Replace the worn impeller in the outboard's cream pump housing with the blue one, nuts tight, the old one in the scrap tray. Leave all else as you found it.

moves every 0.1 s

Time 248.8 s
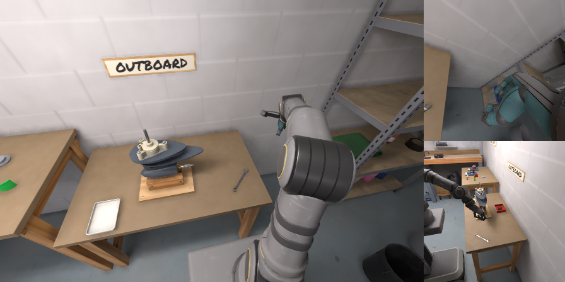C544 R574619387500600500556500583015t514520590i514559592m506537562e540554291 E488544

R509515492500525500500
R509523492500525500500
R510533493500525500500
R511540493500525499500
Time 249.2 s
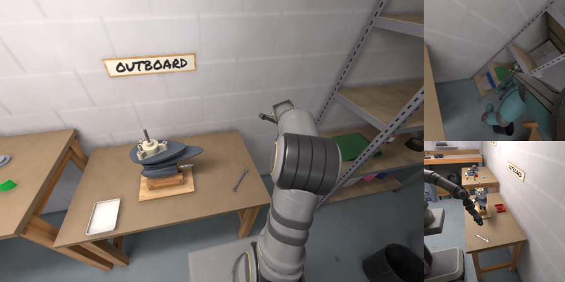C544 R577628384499600500578500562015t514520590i514559592m506537562e538555294 E488544

R512546493500525499500
R512548493500525500500
R512548493500526500500
R512548493500526500500
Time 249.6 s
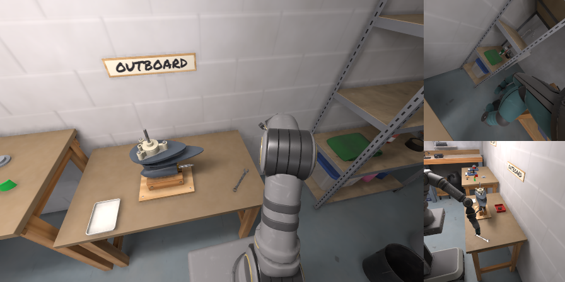C544 R581644381500600500594500535015t514520590i514559592m506537562e535560303 E488544

R512548493500525500500
R512548493500525500500
R512548493500525500500
R512548493500525500500
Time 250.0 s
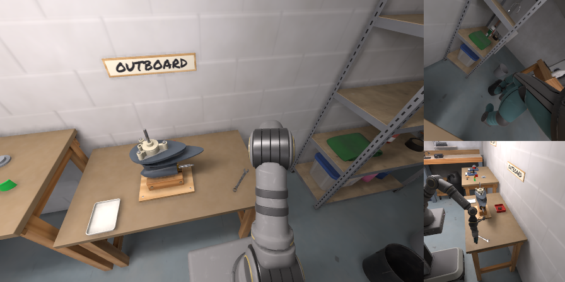C544 R586664379500600500600500502015t514520590i514559592m506537562e534572317 E488544

R512548493500525500500
R512548493500525500500
R512548492500525500500
R512548492500525500500
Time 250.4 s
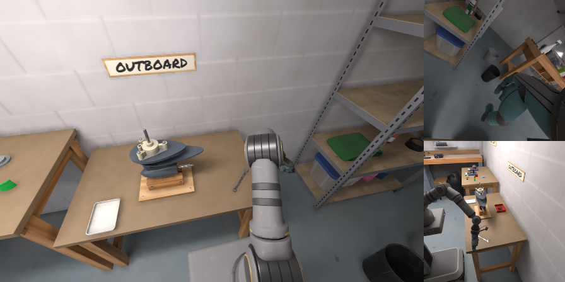C544 R590678376500600500597500475015t514520590i514559592m506537562e535582324 E488544

R512548492500525500500e515543520
R512546493500524500500e518543516
R510537494500520500500
R507527496500514500500
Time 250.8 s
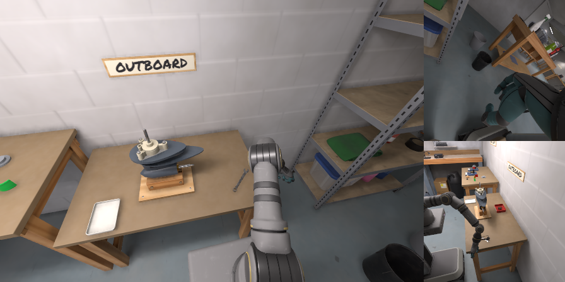C544 R593693374500600500586500450015t514520590i514559592m506537562e540596330 E488544

R503515498
R501506499500503500500
hold
hold
hold
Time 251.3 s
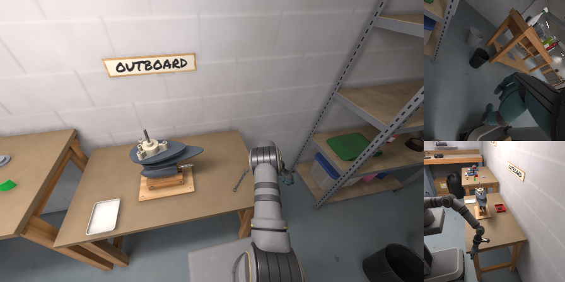C544 R594696374500600500584500446015t514520590i514559592m506537562e541601331 E488544

B501503500
B505512500
B511525500
B517538501
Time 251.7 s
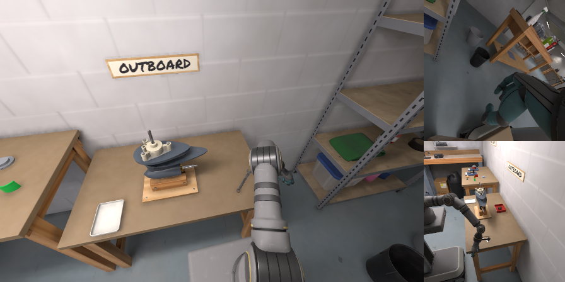C544 R593696374499600500584500446015t514520590i514559592m506537562e543601331 E488544

B521547501
B523554501
R500500500 B525557500
B525556501
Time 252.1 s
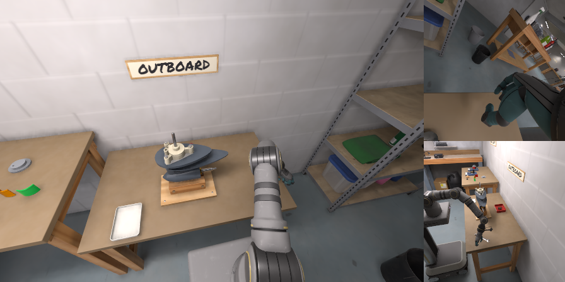C544 R594696374500600500584500446015t514520590i514559592m506537562e542600331 E488544

B523552501
B519545501
B515535500
B510523500
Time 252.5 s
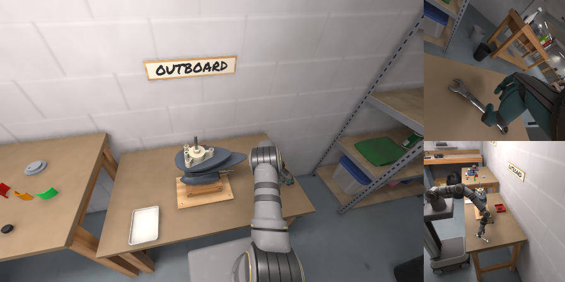C544 R595696374500600500584500446015t514520590i514559592m506537562e544600331 E488544

hold
hold
hold
R500500499 B500501500
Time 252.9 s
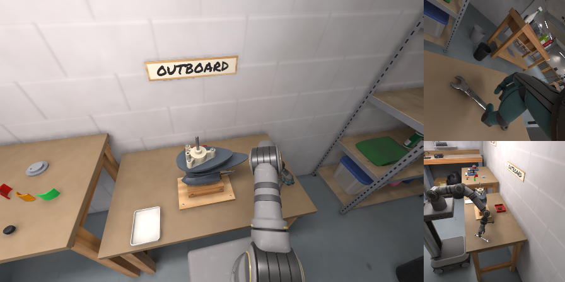C544 R594696374500600500584500446015t514520590i514559592m506537562e541600331 E488544

R498502498499500500500e506499499
R498504496498500501500e514498497
R498504496e523497496
R499500499499500500500e527495493
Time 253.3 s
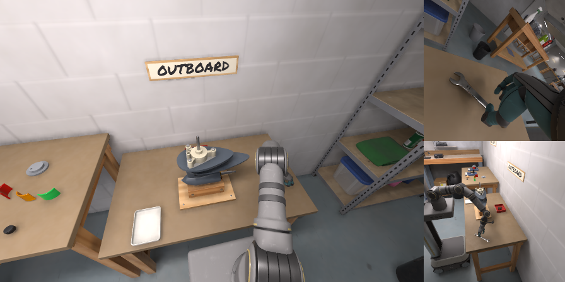C544 R593697372499600498584500446015t514520590i514559592m506537562e545600331 E488544

R499496503501500499500e525495493
R501494505502500499500e519496494
R501496504e509498497
Re505499498
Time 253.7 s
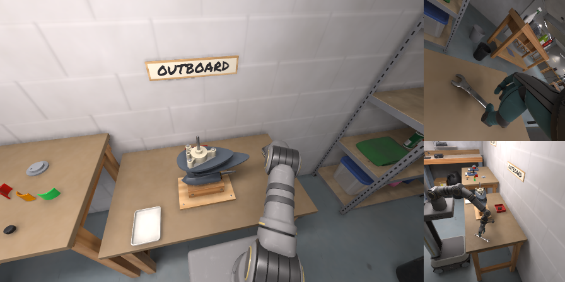C544 R593696374500600499584500446015t514520590i514559592m506537562e552598329 E488544

hold
R500500500
hold
hold
R501503500
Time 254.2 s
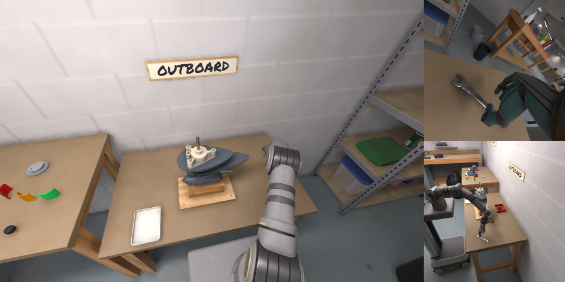C544 R594696374500600499584500446015t514520590i514559592m506537562e553599328 E488544

R502506500500499500500
R503512500
R504516500501499500500
R504519500501499500500
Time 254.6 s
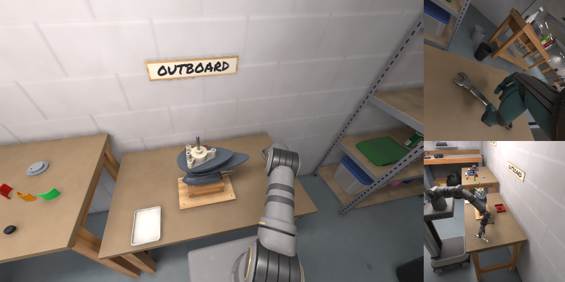C544 R595700374500600500585500447015t514520590i514559592m506537562e553601329 E488544

R503519500
R502516500
R501512500
R501508500
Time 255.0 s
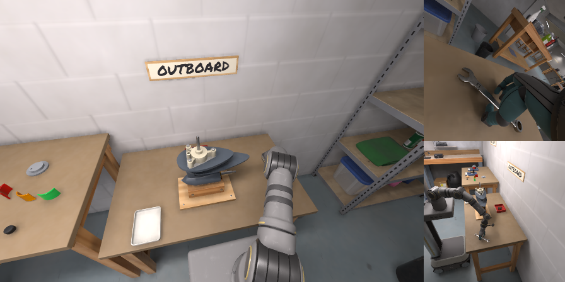C544 R595706374500600500585500447015t514520590i514559592m506537562e554606330 E488544

R500505500
R500503500
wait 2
Rt500502500i500498501
Rt500505500i500496501
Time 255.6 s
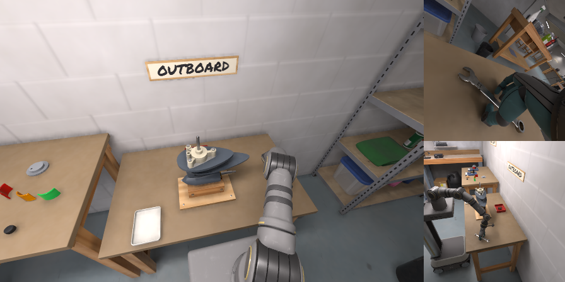C544 R596706374500600500585500447014t514521590i514558591m506537562e554607330 E488544

hold
Ri500496500
Rt500502500i500495500
hold
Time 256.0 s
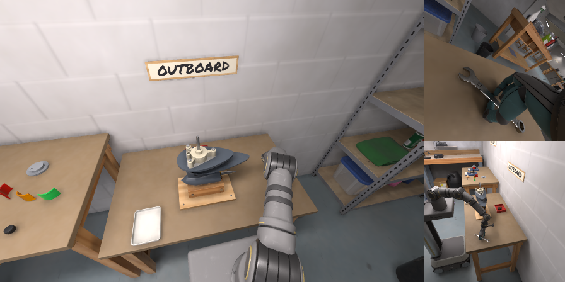C544 R595706374500600500585500447007t514525590i515553591m506537562e554607330 E488544

Rt500502500i500496501
Rt500502500i500496501
Rt500503500
Rt500499500i500500501
Rt500501499i500499499
Rt501503498i501497498m500500497
hold
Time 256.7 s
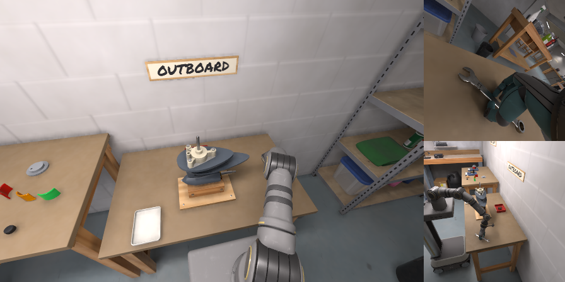C544 R595707374500600500585500447004t514526590i515550591m506537561e554607330 E488544

Rt501504499i501496499
Rm500500497
R500500500
R500498500i500496499m500500497
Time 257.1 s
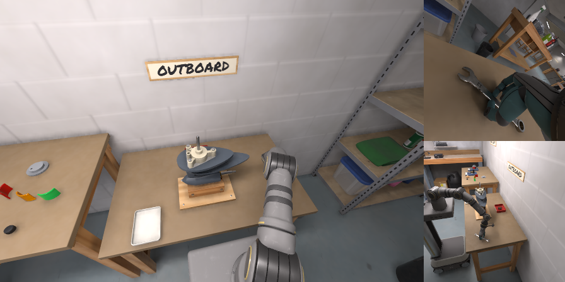C544 R595706374500600500585500447003t515527590i516549591m506537557e554607330 E488544

R500496500t500504499
R499494500m500500498
R499491500
R500487500
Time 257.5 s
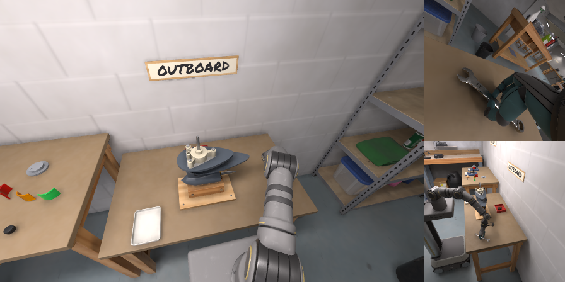C544 R595704374500600500585500447003t515527590i515548591m506537555e553605330 E488544

R500483500
R500481500i501496498m500501499
R500482500
R500486500t501505498i501496499m500501499
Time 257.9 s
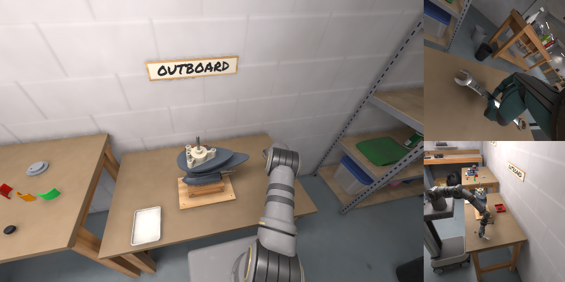C544 R595698374500600500585500447003t514527591i516547591m506538554e553601329 E488544

hold
R500496500
hold
hold
hold
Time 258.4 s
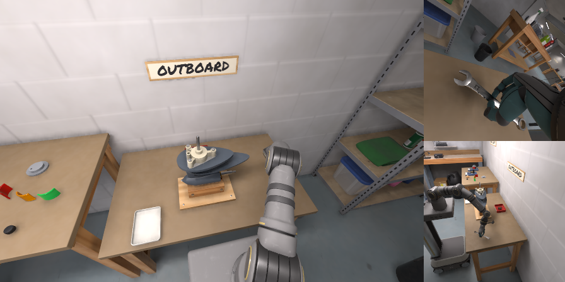C544 R595697374500600500585500447003t515527591i516547591m506538554e553599329 E488544

R498493500500496500500
R495486500500492500500
R490474500500486500500
R486464500501481500500
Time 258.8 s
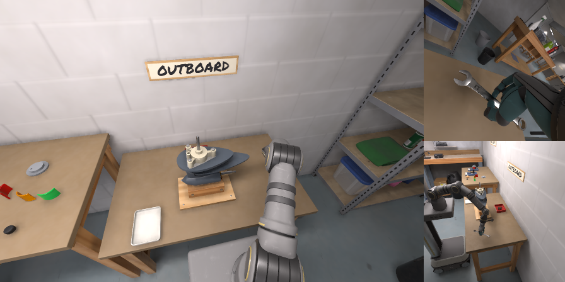C544 R593691374500600500590500457003t515527591i516547591m506538554e551594327 E488544

R483457500501477500500e489452480
R482454500501475500500e490452476
R482454500500475500500e490455473
R482454500500475500500e490458470
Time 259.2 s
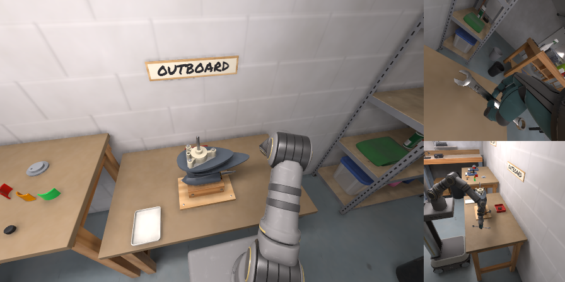C544 R587676374500600501599500485003t515527591i516547591m506538554e548577320 E488544

R482454499500475500500
R482454499501475500500
R483453500501476500500
R483454500500476500500
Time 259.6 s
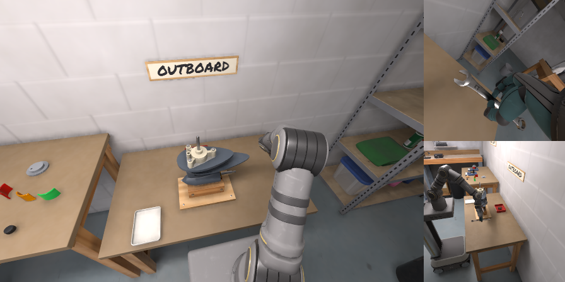C544 R581660374500600502599500515003t515527591i516547591m506538554e544564308 E488544

R483454500500475500500
R483454500500475500500
R482454500501475500500
R482455501501475500500t501506497i500497499m500500499
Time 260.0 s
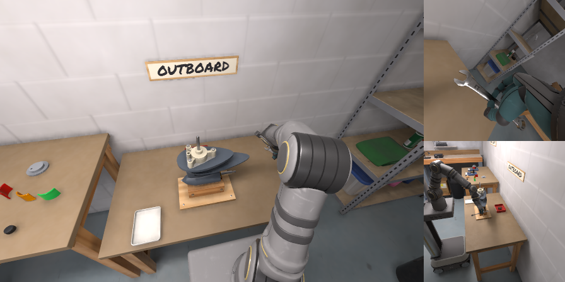C544 R575644374499600503590500544003t515527591i516547591m506538554e542556295 E488544

R479458502500475500500
R477462504500475500500
R473466507499475500500
R471469509500475500500
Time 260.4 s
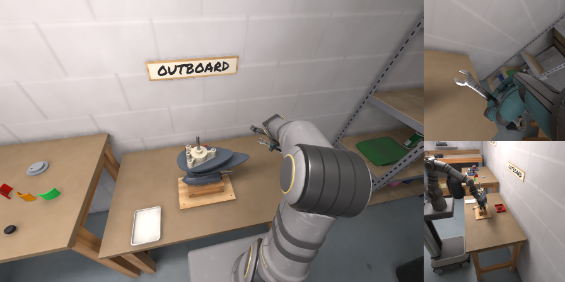C544 R566631375499600502572499569003t515527591i516547591m506538553e539552284 E488544

R470471510499475500500
R469473509500475500500
R469473509500474500500
R469474510500474500500
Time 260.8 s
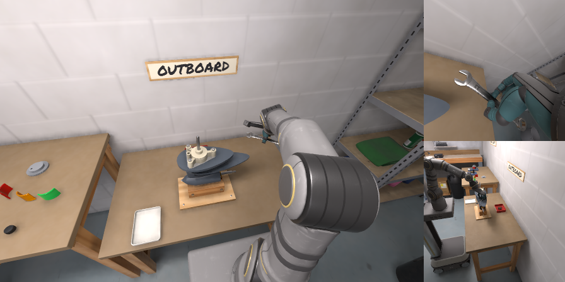C544 R555621378498600502548499588003t515527591i516547591m506538553e537551279 E488544

R471478510499474500500
R473484510499475500500
R476492510500475500500
R478499510500475501500
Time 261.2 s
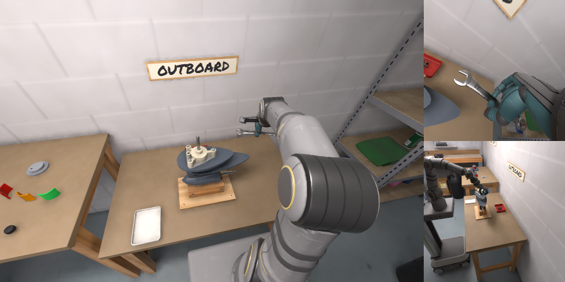C544 R546616381498600501520500598003t515527591i516547591m506538553e536551279 E488544

R480503510500474501500
R480504510500474501500
R480504509500474500500
R480504509500475500500
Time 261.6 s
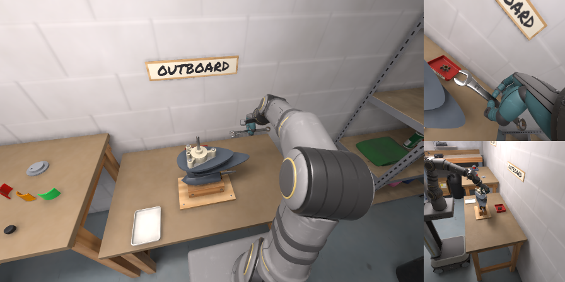C544 R538617384497600499489500599003t515527591i516547591m506538553e538551283 E488544

R481505509499475500500
R484505510498475499500
R487505509496476497500
R490505509494477496500
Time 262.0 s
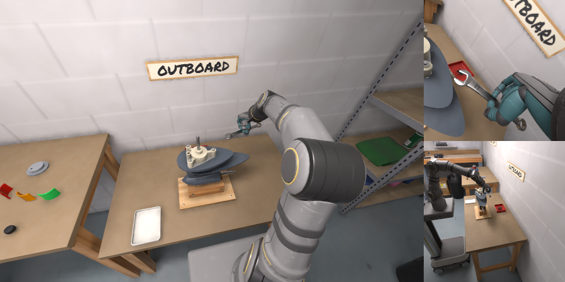C544 R533619387500600496460504592003t515527591i516547591m506538553e541554289 E488544

R491505509493477495500e514513527
R492505509492477495500
R493505509492477495500
R493505508492477494500
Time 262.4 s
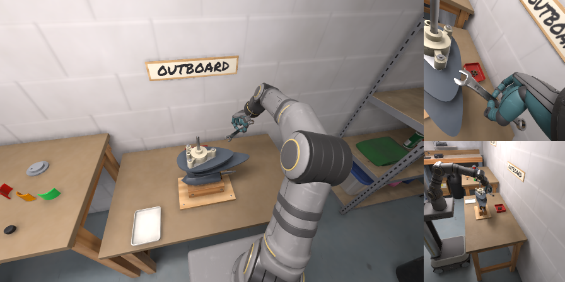C544 R530621390509599488437515576003t515527591i516547591m506538553e546559299 E488544

R492505508492477494500
R492505508492477494500
R492505508492477495500
R492505507493479495500
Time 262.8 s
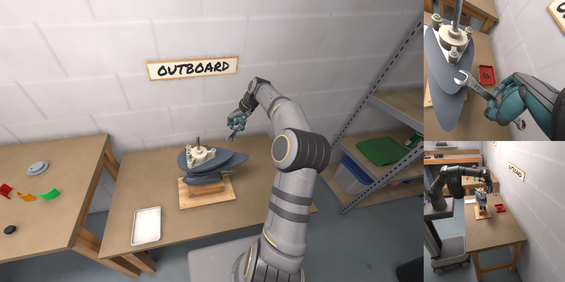C544 R528623392520596482420526554003t515527591i516547591m506538553e546566310 E488544

R494504506494483496500
R496503504496487496500
R498502502
R499501501499497499500
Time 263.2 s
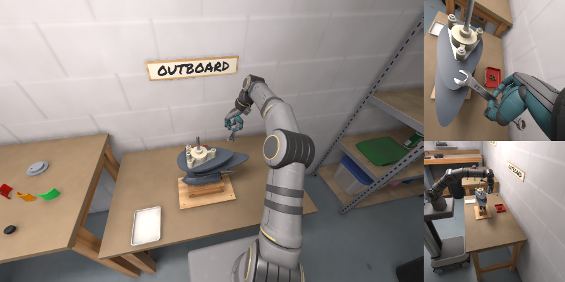C544 R527624394527595481414532541003t515527591i516547591m506538553e544573316 E488544

hold
hold
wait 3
R500498501
hold
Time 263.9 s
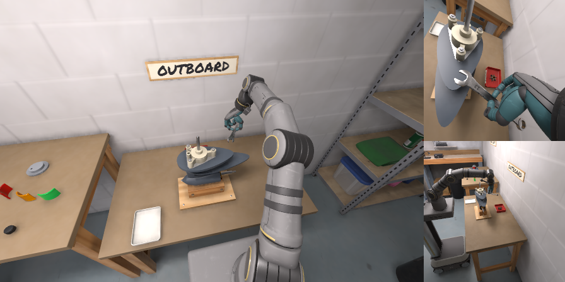C544 R527624394527595481414532540003t515527591i516547591m506538553e544573317 E488544

hold
hold
Rt501507496i500498500 B501501500
B503508500
R500500500 B506520500
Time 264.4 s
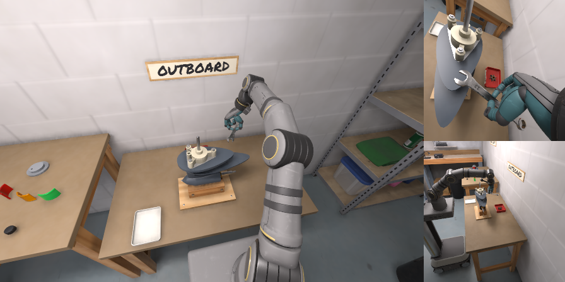C544 R526624394526595481414532540003t515527591i515548592m506538553e543573317 E488544

B510535501
B513547501
Rt501505497i501495497 B516554501
B517557501
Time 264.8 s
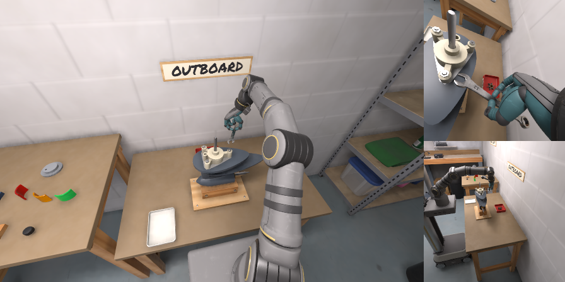C544 R526624394527595481414532540003t515528590i515549593m506538553e544573317 E488544

B516555501
B514548500
B511537500
B507524500
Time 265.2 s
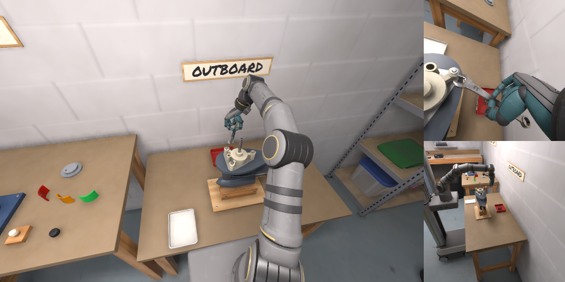C544 R527624394527594481415532540003t515528590i515549593m506538553e545573317 E488544

hold
hold
hold
hold
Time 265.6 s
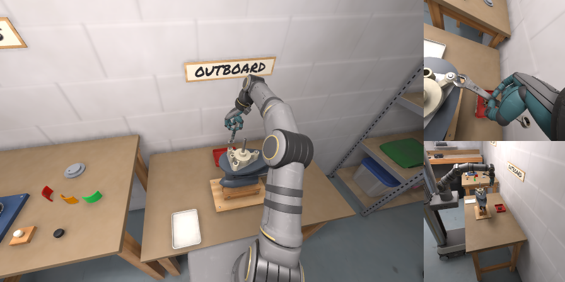C544 R527624394526595481414532541003t515528590i515549593m506538553e544573317 E488544

hold
hold
hold
R500496500t501505499i501494497
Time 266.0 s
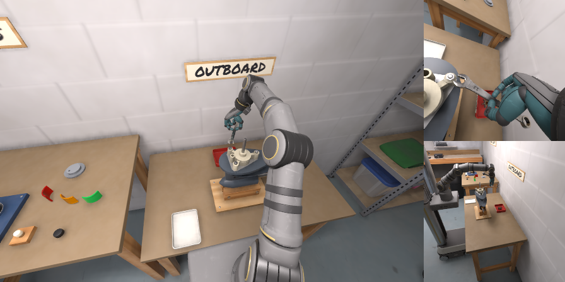C544 R527624394527595481414532540003t515528590i515549593m506538553e544573317 E488544

R500493500
R500487500
R500482501500501500500
R500478503502505501500
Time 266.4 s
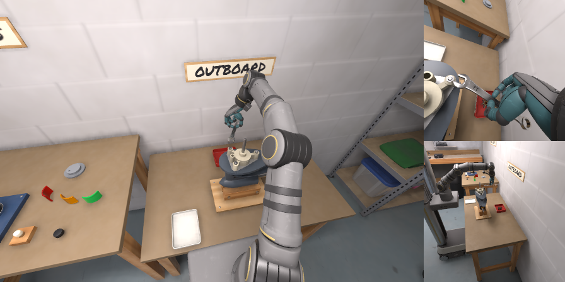C544 R526619394526595481415532541003t515527591i515548592m506538553e544573317 E488544

R499476505503510502500
R498475508504516503500
R498474510505520504500
R498475511506521504500
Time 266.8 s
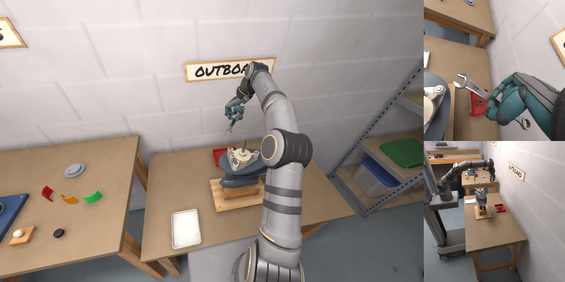C544 R526611397519596481423527558003t515527591i515548592m506538553e543572316 E488544

R498474511506522505500
R497474511506522505500
R497474512506522505500
R498474511506522504500
